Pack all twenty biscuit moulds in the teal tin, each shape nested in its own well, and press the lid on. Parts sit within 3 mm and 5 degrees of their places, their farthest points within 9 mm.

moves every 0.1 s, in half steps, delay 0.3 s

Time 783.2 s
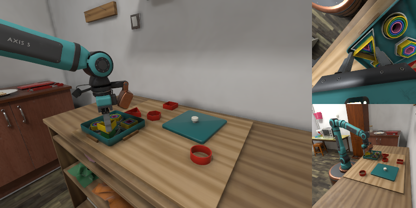C521 R452571380500600499464501593062

R499522497
R499524497
R499524497
R498520499
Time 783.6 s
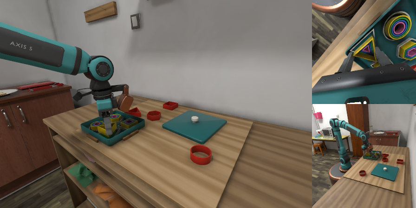C521 R452574380500600499464501593062

R498516499
hold
hold
hold
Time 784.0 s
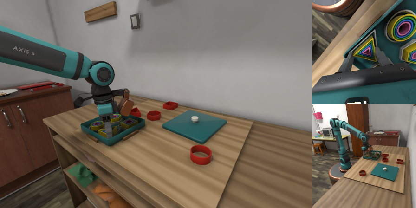C521 R452578380500600499464501593062

hold
R498500499500500500510
R498500499500500500507
hold
hold
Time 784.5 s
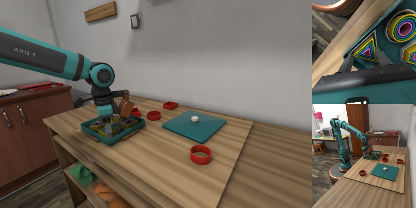C521 R452579380500600499464501593062

R500496500
R500486500
R500472500
R501458498
R505450493
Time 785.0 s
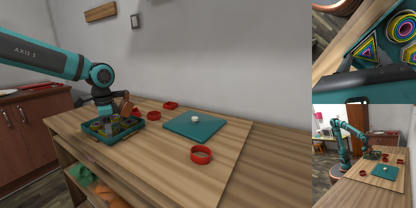C521 R452579380500600499464501593069

R522458487
R542470480500500500507
R572484470
R595492460
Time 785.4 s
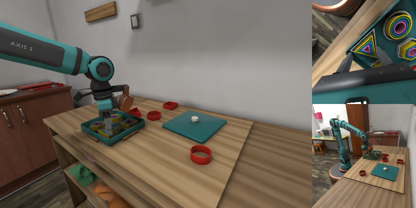C521 R452573379500600499464501593069

R615496453
R626498446
R631498444
R634498443
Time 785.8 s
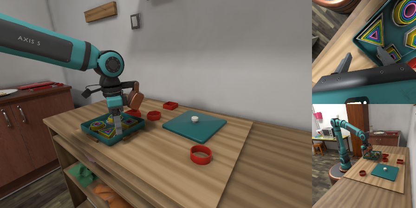C521 R464570375500600500464500593076

R632500442
R634498443
R634498443
R633498445
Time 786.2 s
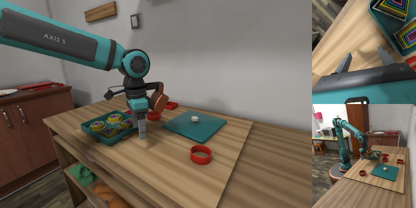C521 R486570366499600500464500593076

R633500445
R629500445
R618502450
R600502458
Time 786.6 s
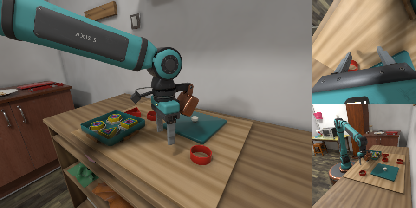C521 R508570357500600500464500593076

R573504468501500498500
R549502478
R524502488
R510500495
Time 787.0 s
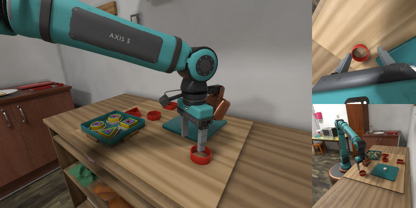C521 R527571349500600500464500593076

hold
hold
hold
hold
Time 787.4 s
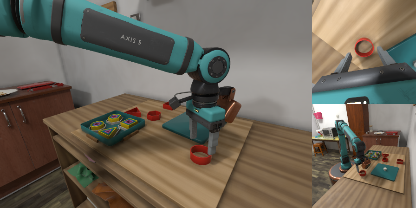C521 R532572347500600500464500593076

hold
R496498500
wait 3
R496508500
R496520500
R496530500
R497534501
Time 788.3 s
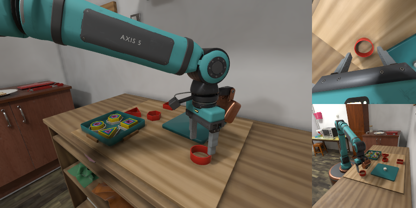C521 R532572347500600500464500593076

R497530501
R497522501
hold
R496504499
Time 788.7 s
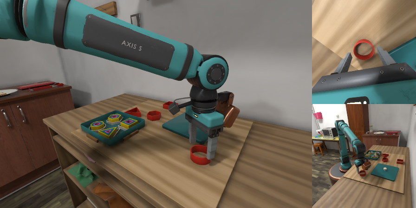C521 R532577347500600500464500593076

hold
R498498499500500500484
hold
hold
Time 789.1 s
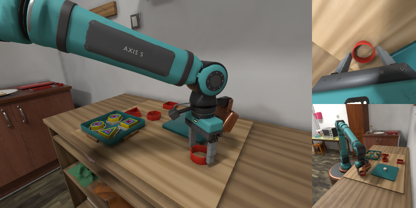C521 R532580347500600500464500593076

hold
hold
R497496501500500500496
hold
hold
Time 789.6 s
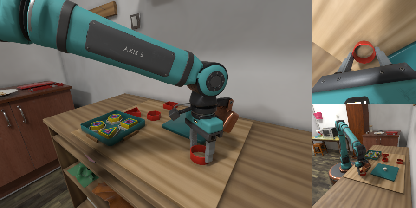C521 R532580347500600500464500593063

R488486504
R477470510
R455450523
R433436534
R411436547
R392442557
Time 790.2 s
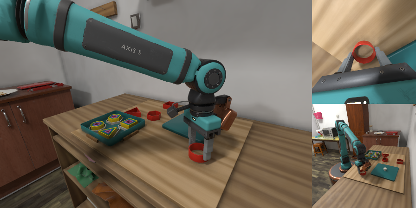C521 R530577348500600500464500593063

R382462561
R376480565
R374492565
R374496565
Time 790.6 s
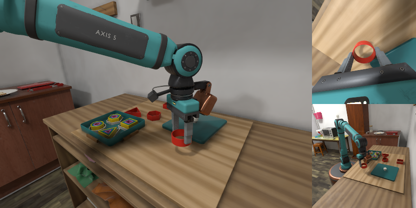C521 R516568356500600500464500593063

R374496565
R374498565
R374498565
R376498565
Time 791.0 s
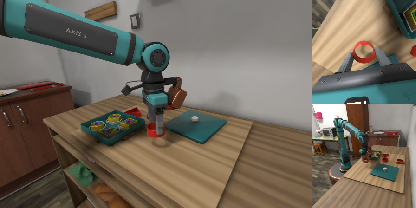C521 R495567366500600500464500593063

R376498565
R375498567
R374498565
R374498565
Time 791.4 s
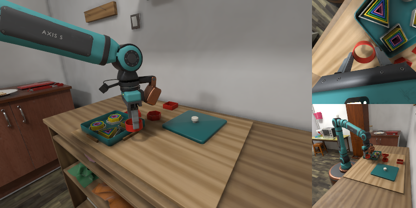C521 R475567377500600500464501593063

R376500565
R378502564
R389506558
R404510548
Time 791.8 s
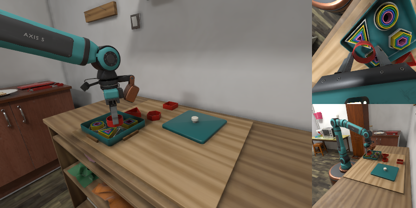C521 R454567388500600499464501593063

R430512537
R452514524
R473512513
R487508506
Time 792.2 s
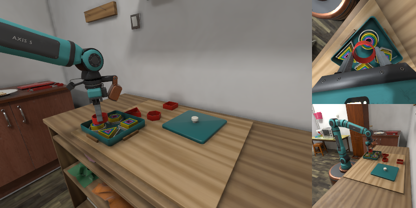C521 R437568397500600500464501593063

hold
hold
hold
hold
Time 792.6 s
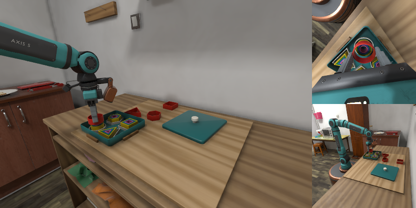C521 R432570400500600500464500593063

hold
R501498498
R501500496
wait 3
R500502500
R501506498
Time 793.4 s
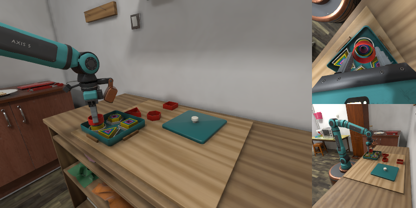C521 R433570399500600500464500593063

R501514498
R499518497
R498522499501500498500
R498524499
R498524499
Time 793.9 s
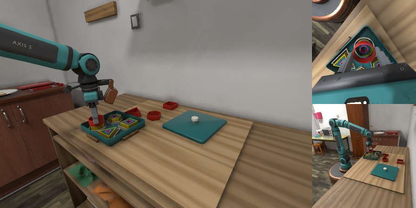C521 R433572399500600500464500593063

R499524497
R499520497
R499516497
R500510500
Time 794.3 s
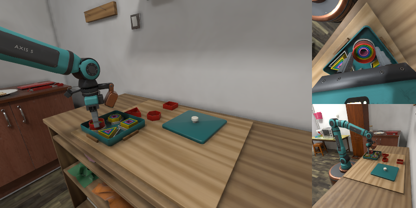C521 R433576399501600500464500593063

hold
hold
R499500497500500500510
R499500497500500500506
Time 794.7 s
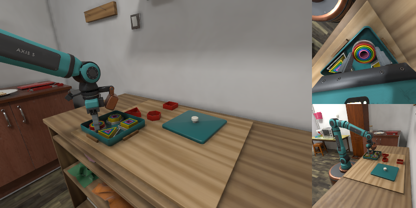C521 R433579399501600500464500593063

hold
hold
R500496500
R509486504
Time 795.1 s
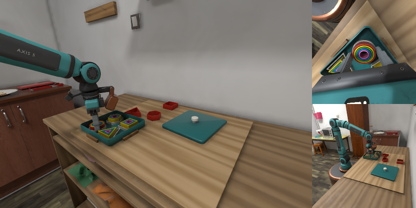C521 R433579399500600500464500593069

R520474508500502500500
R545460517500504500500
R567452526
R595458536500506500500
R614470543500506500507
R625484548500506500500
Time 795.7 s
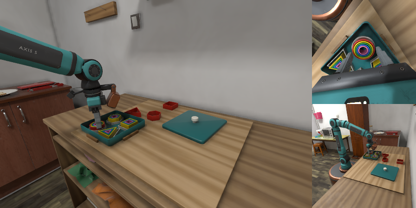C521 R436576401500600500464500593069

R631492549500506500500
R631496549500506500500
R633498549500506500500
R631500549501506498500
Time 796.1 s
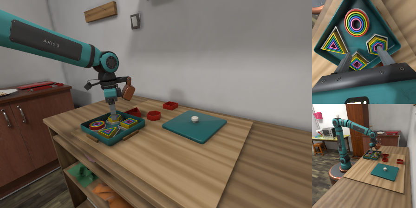C521 R453571407500600500467500594076

R629500549501506498500
R616502544501506498500
R599504538
R573504527500504500500
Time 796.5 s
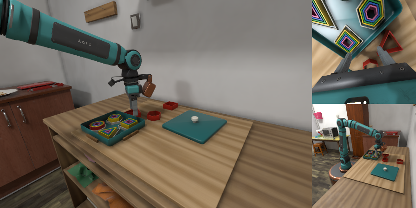C521 R475570416499600500471500596076

R549504518
R526502509
hold
hold
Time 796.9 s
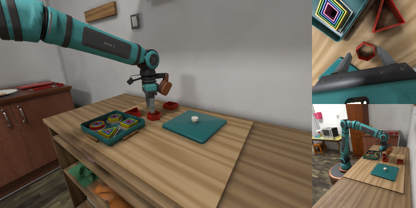C521 R493571423500600500473500596076

hold
R496510499501502498500
R496520501
R496532501
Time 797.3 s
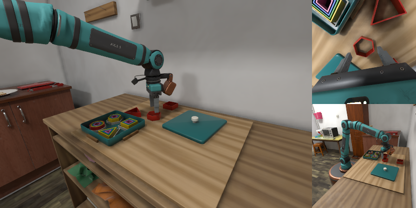C521 R496572424499600500474500597076

R496536499
R496532499
R499522498
R498512499
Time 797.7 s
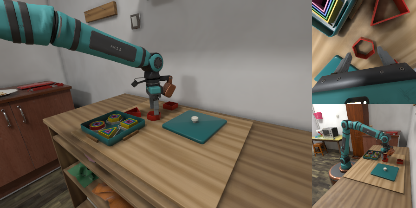C521 R496576424500600500475500597076

hold
hold
hold
R498498499500500500484
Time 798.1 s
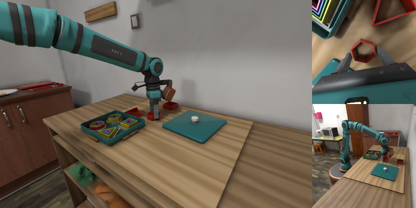C521 R496580424500600500475500597076

hold
hold
hold
hold
R501498498500500500497
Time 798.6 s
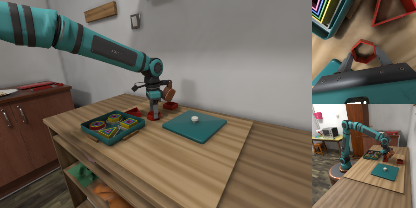C521 R495580424500600500475500597063

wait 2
R490484497
R478470496500498500500
R456450495500496500500
R434438491501494498500
R412436489501494498500
R394442485500494500500
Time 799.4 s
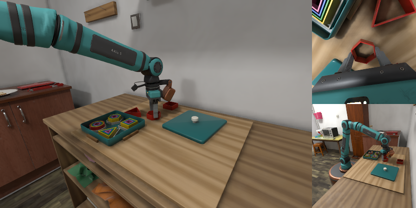C521 R495578424500600500475500597063

R384460483500494500500
R380480483500494500500
R378494481500494500500
R381502483502494501500
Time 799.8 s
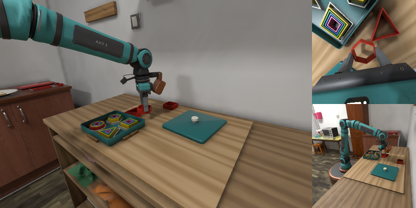C521 R482569422501600500471500596063

R391508486502494501500
R408510486502494501500
R432512489499496502500
R454512492499496502500
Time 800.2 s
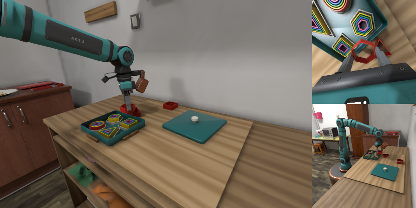C521 R462567420501600500468500595063

R474510495
R488508498
hold
hold
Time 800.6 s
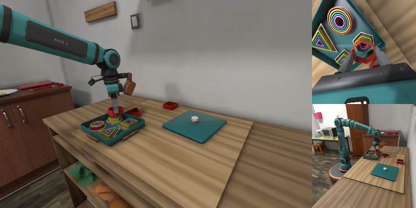C521 R449569418501600500465500594063

hold
R499498497
hold
hold
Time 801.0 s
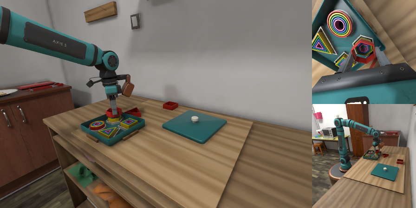C521 R448570418500600500465500594063

R498502499
R498506499
R499514497
R499518497
R499522497
R499524497
R498524499
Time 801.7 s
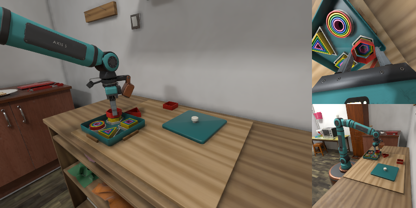C521 R448572418500600500465500594063

R498522499
R498520499
R499516497
hold
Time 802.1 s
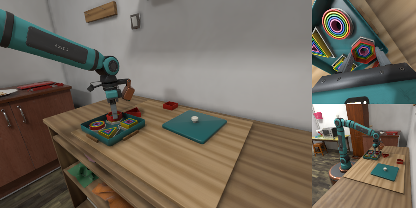C521 R448576418500600500465500594063

hold
hold
R498500499500500500510
R498500499500500500506
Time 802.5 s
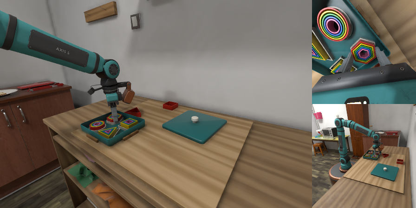C521 R448579418500600500465500594063

hold
R501498498
R501496498
R501486498
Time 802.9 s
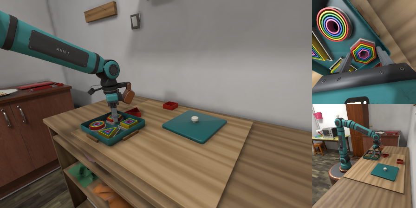C521 R448579418500600500465500594069

R500474500
R507458503500506500500
R520450510500512500500
R543456522500524500500
R566470536500534500507
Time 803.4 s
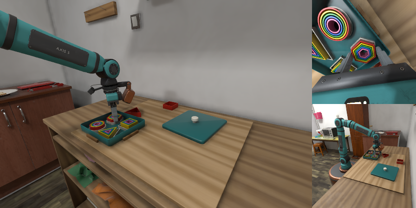C521 R448578418500600500465500594069

R591484549500542500500
R609492559500546500500
R620496563500548500500
R625498565500548500500
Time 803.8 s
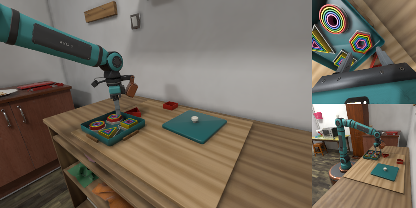C521 R453571421500600500475500597076

R627498566500548500500
R627498567502548498500
R626498567500548498500
R626498569500548498500
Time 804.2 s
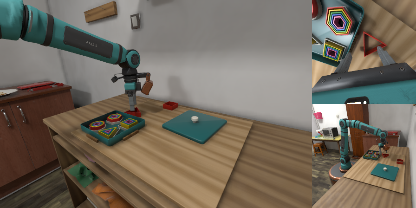C521 R472570431500600500502500600076

R627500569500548500500
R625502566502548499500
R611502560502548499500
R594502551502544499500
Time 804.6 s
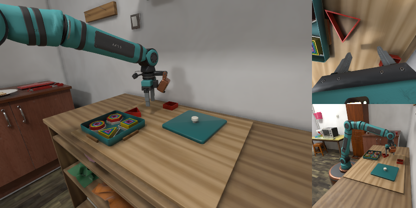C521 R493570443500600500529500596076

R570504536500536500500
R548504524500526500500
R524502512
R509500505
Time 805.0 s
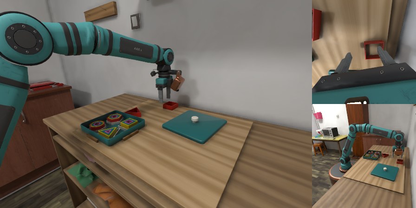C521 R513571453500600500554500584076

hold
hold
hold
R497510500
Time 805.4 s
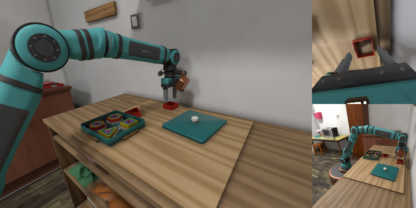C521 R519572456499600500563501577076

R497520500
R499532498
R499536498
R499530498
R499522498
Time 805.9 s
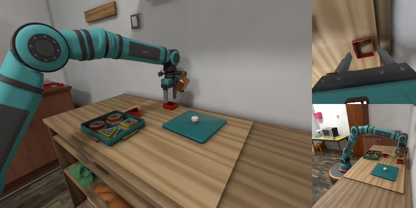C521 R519573457500600500563500577076

R499512498
R500506500
hold
R499498498500500500484
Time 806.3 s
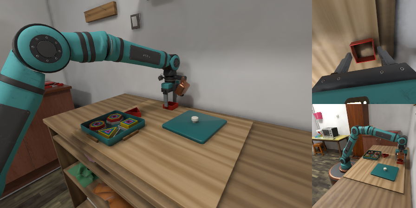C521 R519579457500600500563500577076

R499498498
hold
hold
hold
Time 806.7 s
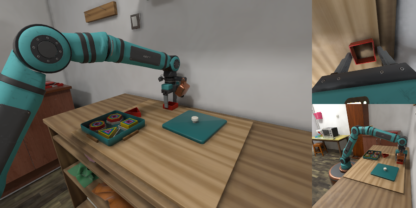C521 R519580457500600500563500577076

R499498498502500499496
hold
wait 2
R491486492
R483470483
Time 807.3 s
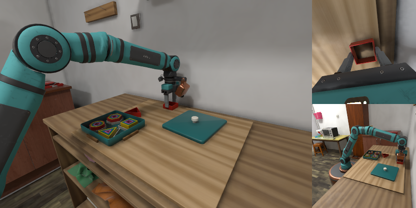C521 R519580457500600500563500577063

R467448465
R451432447
R433434428
R421442412498500501500
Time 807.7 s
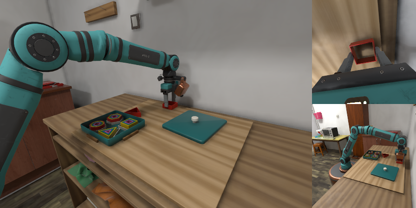C521 R518578455500600500563500577063

R411462404
R409480401
R408492400
R408496400
